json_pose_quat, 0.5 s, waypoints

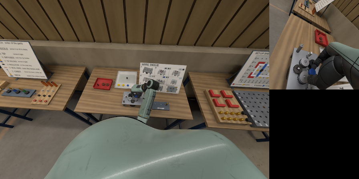R 468 -229 151, 1 0 -100, 82 57 0, 8, tips 19 37 148, 21 74 150, 8 54 76, -14 52 68. Base. Head -26 56. Camera 92 -31 888, 50 -25 -83, -44 -90 0
{"arm": {"position": [0.468, -0.229, 0.151], "rotation": [0.004, 0.463, 0.886, 0.000], "gripper": 0.008, "thumb": [0.019, 0.037, 0.148], "index": [0.021, 0.074, 0.150], "middle": [0.008, 0.054, 0.076], "ring": [-0.014, 0.052, 0.068]}, "base": [0.000, 0.000, 0.000], "head": [-0.458, 0.979]}

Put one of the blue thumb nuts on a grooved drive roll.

{"arm": {"position": [0.467, -0.229, 0.131], "rotation": [0.000, 0.462, 0.887, -0.001], "gripper": 0.000, "thumb": [0.021, 0.050, 0.144], "index": [0.023, 0.062, 0.146]}, "head": [-0.455, 0.979]}
